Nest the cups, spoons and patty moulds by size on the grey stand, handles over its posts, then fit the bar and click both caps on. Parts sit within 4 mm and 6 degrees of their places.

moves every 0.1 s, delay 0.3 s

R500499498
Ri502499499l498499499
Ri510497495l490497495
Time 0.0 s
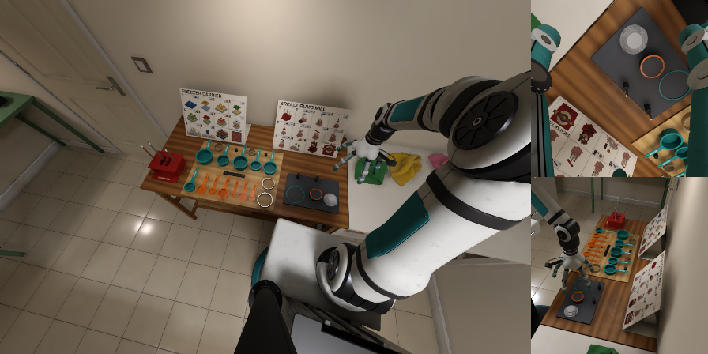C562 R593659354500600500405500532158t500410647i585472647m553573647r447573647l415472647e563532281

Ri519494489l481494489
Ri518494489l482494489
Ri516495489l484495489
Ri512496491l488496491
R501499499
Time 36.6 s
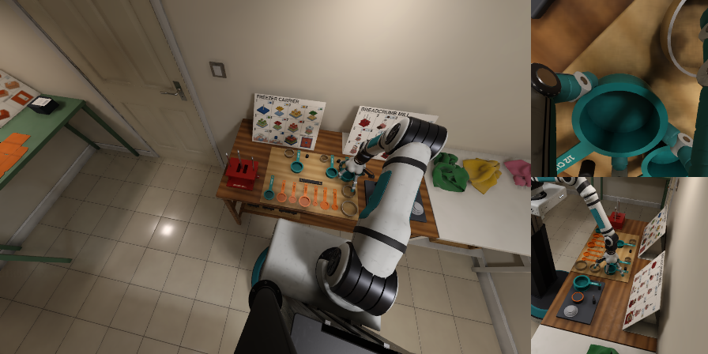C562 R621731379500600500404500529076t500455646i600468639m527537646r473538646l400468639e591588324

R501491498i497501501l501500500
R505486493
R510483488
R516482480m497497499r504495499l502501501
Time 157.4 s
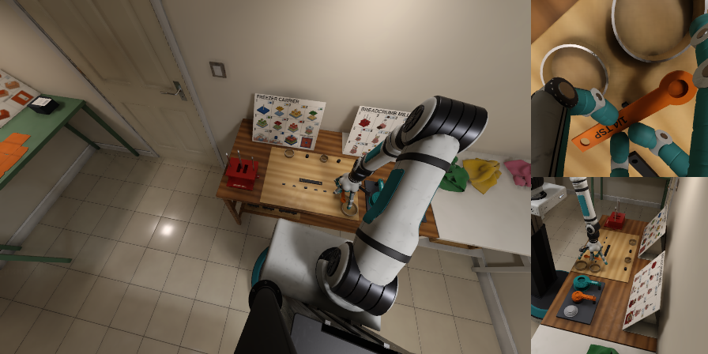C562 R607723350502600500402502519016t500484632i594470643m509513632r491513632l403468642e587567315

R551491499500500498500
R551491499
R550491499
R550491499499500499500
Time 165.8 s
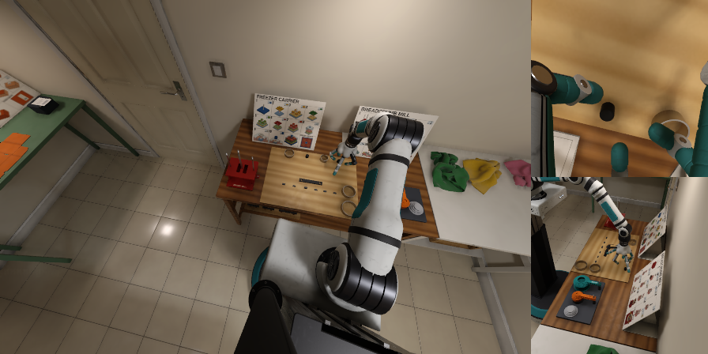C562 R609722400502600499436502577059t500463639i612464630m522531639r478530639l389464631e581591330

R484508509501507501500
R491507504501504501500
R497504501501502501500
hold
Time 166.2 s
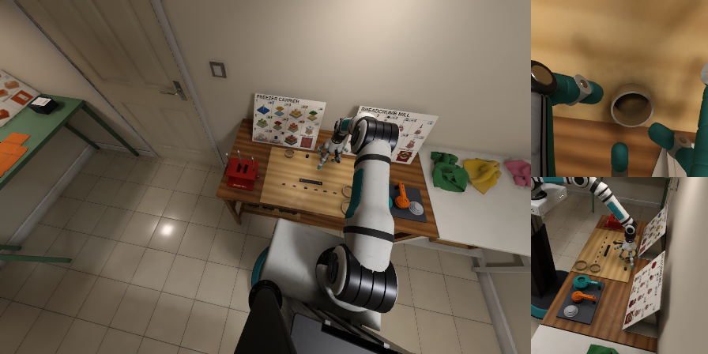C562 R595726409501600499448501585059t500463639i612464630m522531639r478530639l388464629e574598334

hold
hold
hold
hold
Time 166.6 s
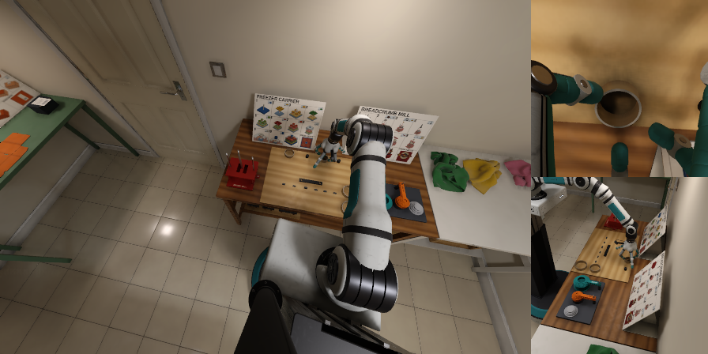C562 R592728411500600500451500587059t500463639i612464630m522530639r478530639l388464629e573600335

R502499498
hold
R502499499
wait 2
R500504498
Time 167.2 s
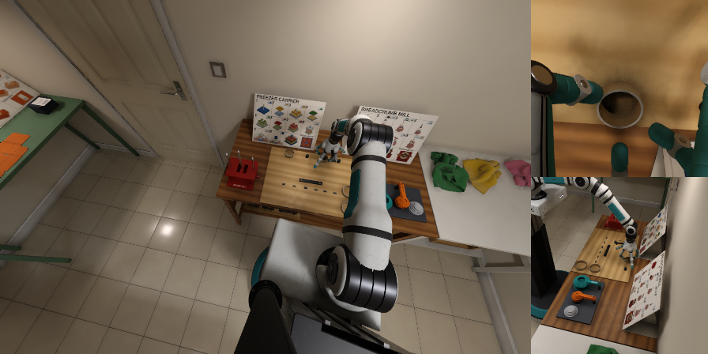C562 R592728411500600500451500587059t500463639i612464630m522530639r478530639l388464629e573600334

R500508498
R501510498
R501509499
R501508499
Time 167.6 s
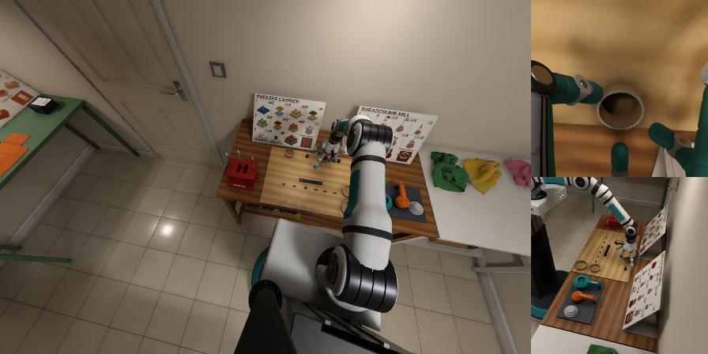C562 R592730411500600500451500587059t500463639i612464630m522530639r478530639l388464629e573601335

R500507499
R500505499
R500503498
R501501498
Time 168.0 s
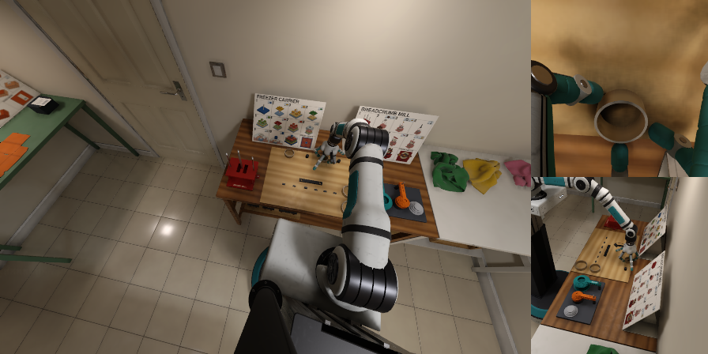C562 R592734411500600500451500587059t500463639i612464630m522531639r478530639l388464629e573605335

hold
hold
R500499499
hold
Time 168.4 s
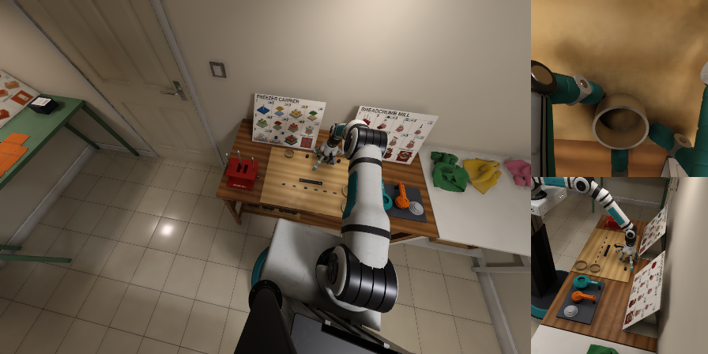C562 R592735411500600500451500587059t500463639i612464630m522531639r478530639l388464629e573606335

hold
Rt500503496m498497496r502497496
Rt500507494m496494494r504494494
Rt500510495m495492494r505492494
Rt500509498m494491497r506492497
Rt500503501m501501500r500501500
Rt500497503i499500500m500500499r500501500l502501502
Rt500498501i497501503l505502505
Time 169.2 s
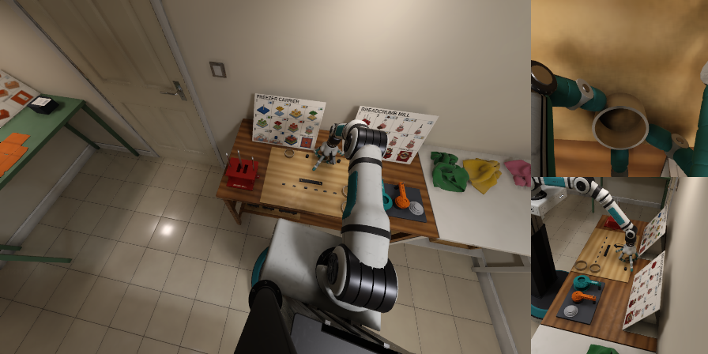C562 R592736411500600500451500587046t500469634i612464630m519526634r482525634l388464629e573606335

Rt500499499i495501504m498498497r501498497l506502505
Ri497501503m498498498l506502505
Rt500506495i497501502m495494498r504494498l506502505
Ri497501503m496494499l506502505
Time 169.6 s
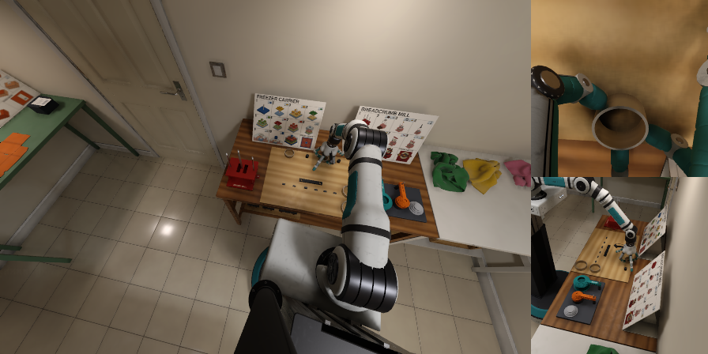C562 R592735411500600500451500587047t500468637i609465633m519526634r482525634l389464631e573606335

Ri497501503
Ri496501503l502500501
Ri499500501l499499499
R501497499i501500499l499500499
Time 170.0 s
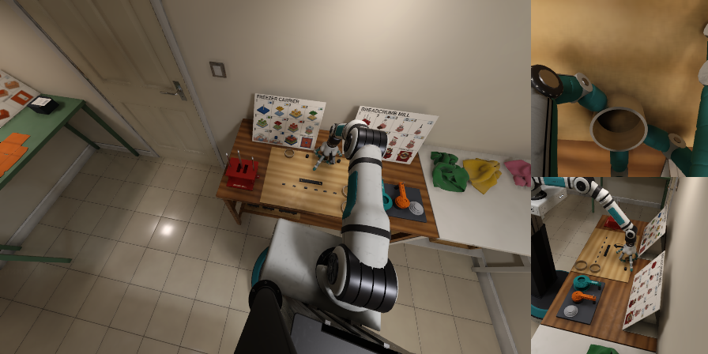C562 R592736411500600500451500587043t500469634i605466636m517524633r483523633l396467637e573606335

R501493499t500505498l501501500
R503486496500499500500
R508480493500497500500m497495497l503501502
R517477488500495500500
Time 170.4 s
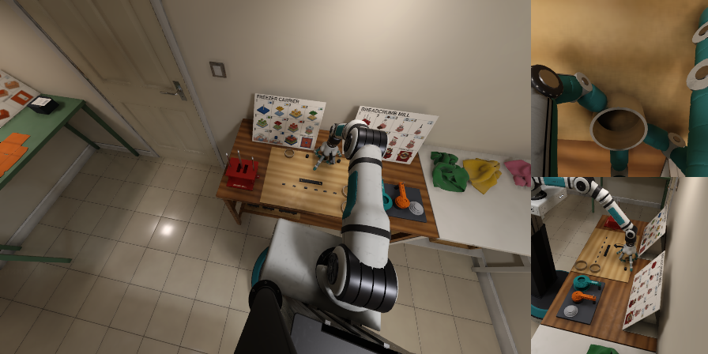C562 R592735411500600500451500587043t500468634i601467639m517523634r483523633l398467638e573606335

R527480480500494500500
R536483473500493500500
R542486469500492500500
R545487467500492500500
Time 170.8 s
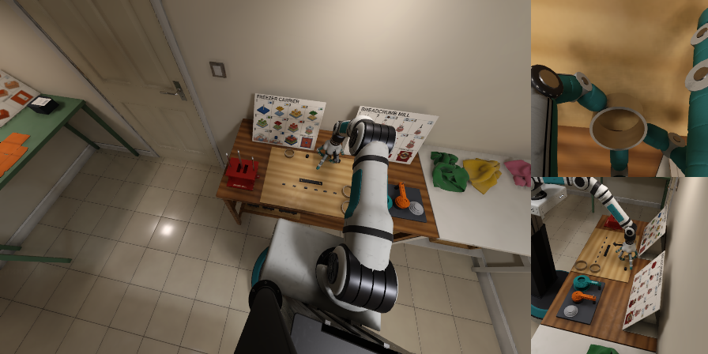C562 R596728408500600500448500585043t500468634i600468640m517523633r483523633l401468640e575599334

R545488467500493500500
R545488467500493500500
R545488467499492500500
R545487467499492499500
